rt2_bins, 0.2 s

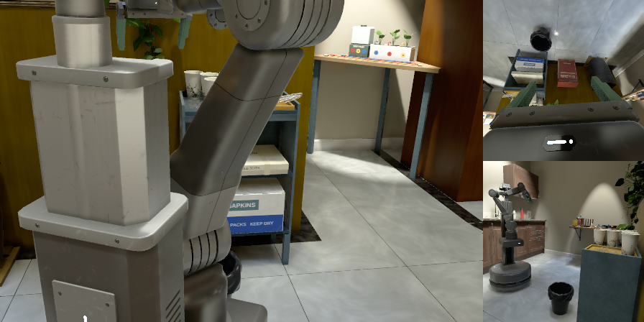R 285 168 1133, 42 35 -84, -65 76 0, 110. Base. Camera -563 -281 1229, 90 27 -35, 30 -95 3

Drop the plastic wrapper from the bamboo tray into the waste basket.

0 128 128 128 128 128 128 0 149 117 131
